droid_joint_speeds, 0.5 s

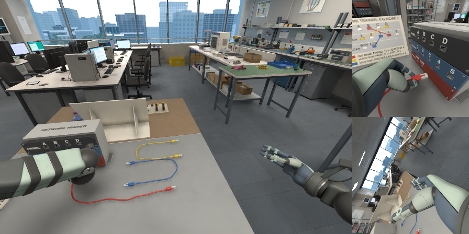R joints 140 125 65 134 38 3 21, 436 -359 1177, 66 74 17, 72 -55 -42, 81, tips 13 -10 103, 18 89 104, 3 90 105, -11 90 102. L joints 116 24 44 89 72 29 79, 633 309 1008, 70 -2 -71, -3 -100 1, 2, tips 12 -30 104, 13 -52 105, 5 -38 52, -8 -36 47. Torso joints 760. Base. Camera 141 -16 1516, 84 -15 -52, -17 -99 0

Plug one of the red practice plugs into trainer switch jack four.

[0.00, 0.00, 0.01, 0.01, 0.01, 0.00, 0.00, 0.00, 0.000, 0.000, 0.000, 0.000, 0.000, 0.000, 0.000, 0.000, 0.000, 0.000, 0.000, 0.000, -0.05, -0.08, -0.10, -0.33, -0.16, -0.16, -0.19, 1.00, -0.002, 0.007, 0.002, -0.002, -0.008, 0.002, 0.000, 0.000, 0.000, 0.000, 0.000, 0.000, 0.000, 0.000, 0.000, 0.000]
